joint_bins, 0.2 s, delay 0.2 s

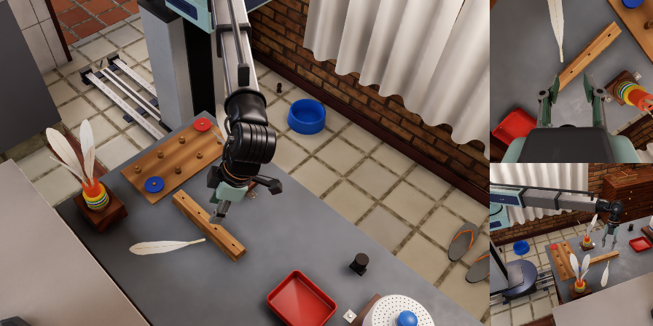R joints 37 92 195 195 -19 -94 94, 676 -569 113, -23 -24 -94, -74 67 1, 42. Torso joints 693. Base. Camera 1089 -887 915, -45 44 -78, 70 72 1

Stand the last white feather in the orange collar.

141 125 133 133 157 128 112 100 128 128 128 128
